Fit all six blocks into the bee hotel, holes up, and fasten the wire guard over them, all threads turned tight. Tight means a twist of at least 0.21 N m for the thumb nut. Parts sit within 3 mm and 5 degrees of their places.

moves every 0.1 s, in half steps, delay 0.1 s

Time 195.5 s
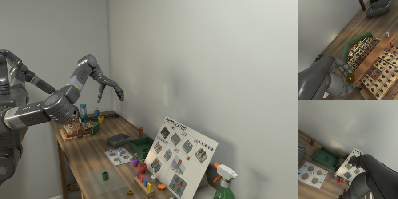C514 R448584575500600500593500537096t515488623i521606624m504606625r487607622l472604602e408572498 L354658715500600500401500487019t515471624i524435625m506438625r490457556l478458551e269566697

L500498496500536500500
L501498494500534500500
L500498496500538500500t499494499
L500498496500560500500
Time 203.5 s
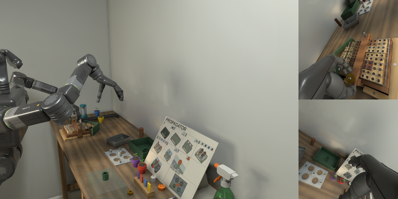C514 R448583575500600500593500537096t515488623i521606624m504606625r487607622l472604602e408572498 L354658715499600500401499515037t515479624i524427625m506427625r490459563l478460556e266575699

L501496498501456498500r500500502l500500502
L499498497500460500500r500500502
L498496499500460500500r500501502
L498498499500460500500l500500502e547430489
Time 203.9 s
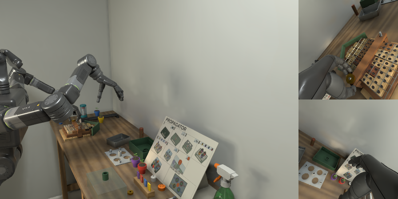C514 R448583575500600500593500537096t515488623i521606624m504606625r487607622l472604602e408572498 L354658715500600500401500487036t515479624i523427625m506428626r490459565l478460558e270565696

L501498498500466500500e546442491
L501498494500472500500l501500501
L502496496500476500500
L501496498500476500500
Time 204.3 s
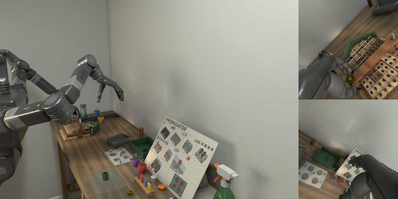C514 R448584575500600500593500537096t515488623i521606624m504606625r487607622l472604602e408572498 L354658714499600500405499468036t515479624i523427625m506428626r490460566l479460559e275558695

L501498498501476498500
L499498497501474498500
L501498498500474500500
L501496498500476500500
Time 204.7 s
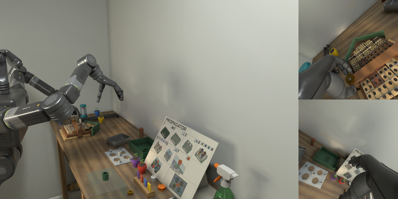C514 R448583575500600500593500537096t515488623i521606624m504606625r487607622l472604602e408572498 L354658715500600500412500452036t515479624i523427625m506428626r490460566l479460559e269565696

L501498498500476500500
L501498498500474500500
L501498498499446502500
L499500497501412503500
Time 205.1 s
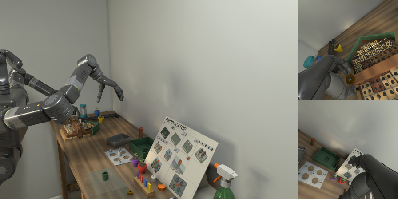C514 R448584575500600500593500537096t515488623i521606624m504606625r487607622l472604602e408572498 L355658715500600500421500439036t515479624i523427625m506428626r490460566l479460559e267568697

L502498496502386501500
L503496499502378501500i500502500m500502500
L503496499502376501500t500496500i500505500m500506500
L499498497501380503500i500505500
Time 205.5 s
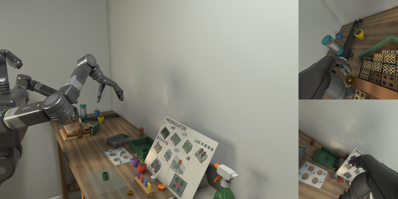C514 R448583575500600500593500537096t515488623i521606624m504606625r487607622l472604602e408572498 L355658715501600500492500400033t515478624i523430625m506430626r490460566l479460559e277588705

L498498495501412503500t500496501i500505500m500506500
Lt500497501i500505500m500506500
Lt500496500i500505500m500506500
Lt500499500i500505500m500501500
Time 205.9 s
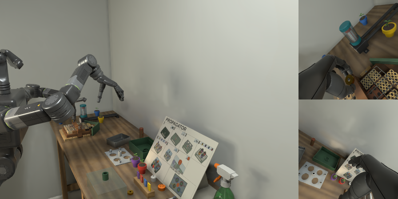C514 R448584575500600500593500537096t515488623i521606624m504606625r487607622l472604602e408572498 L355658715500600500531500405024t515475625i523435626m507436626r490460566l479460559e286600707

L499498497500500500500i500505500m500500499
L499500497500516500500t500494499i500502499m500505498
L499500497500558500500t501487497i499504498m499508497r500500498l500500498
L497500496500598500500t501484496i499506498m499509497r500500497
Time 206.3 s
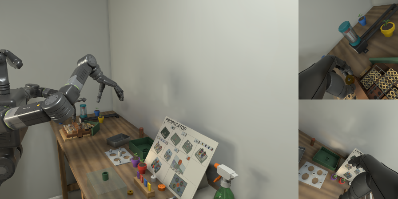C514 R448584575500600500593500537096t515488623i521606624m504606625r487607622l472604602e408572498 L355658715500600500517500402021t515473625i524438625m506437626r490460565l479460559e283596707

L496498495498618499500t501484495i499506498l500500497
L496498495498622499500t500482495i499507498m500508497r500500497
L497498496498624499500t499482494i498508497m500509496r500500497l501499498
L497498496500610500500t499482494i498509497m500510496r500500497l501499498
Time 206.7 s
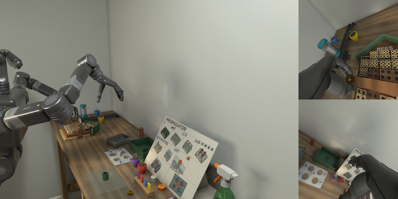C514 R448583575500600500593500537096t515488623i521606624m504606625r487607622l472604602e408572498 L354658714499600500442499419019t517471624i524437625m506437625r490460561l479460556e270573700

L496498498501576498500t498482495r500500497l500499498
L496498498501546498500t498483495i499510497l500500498
L498498499498530499500r500499497l500500498
L498498499498526499500
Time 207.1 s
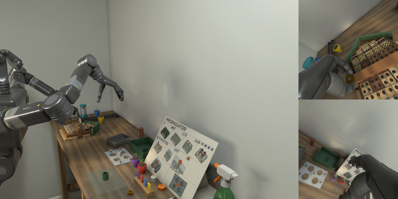C514 R448584575500600500593500537096t515488623i521606624m504606625r487607622l472604602e408572498 L354658714500600500414500448018t517471624i524437625m505437626r490459558l479459553e269565696

L498498499500524500500t498483495l500499498
L496498498500524500500
L496498500500524500500r499499499e528466495
L496498498499526502500e527470496
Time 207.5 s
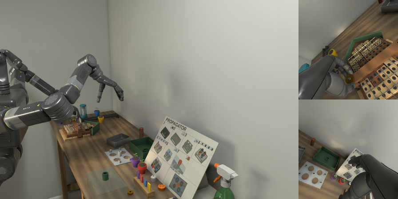C514 R448584575500600500593500537096t515488623i521606624m504606625r487607622l472604602e408572498 L354658714500600500408500461018t516471624i525438625m505437626r490459557l478458551e271561696

L497498501500526500500e519482499
L496498503500526500500
L496498503500528500500e467540507
L498498499500530500500t497483495r500499499
